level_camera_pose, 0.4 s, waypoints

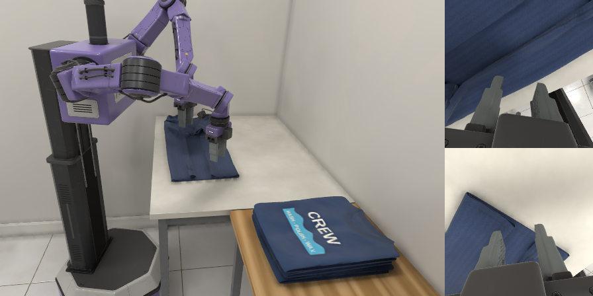R 12 519 1011, 1 100 0, -54 0 -84, 40. L -124 475 1208, 0 100 0, -51 0 -86, 40. Base. Camera 638, 2 44 90, 100 -6 0
R503630503501600500446500416040 L469619552500600500449500414040 B500500500

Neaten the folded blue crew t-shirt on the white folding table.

R504630503500600500446500416040 L470619552500600500450500414040 B567500500
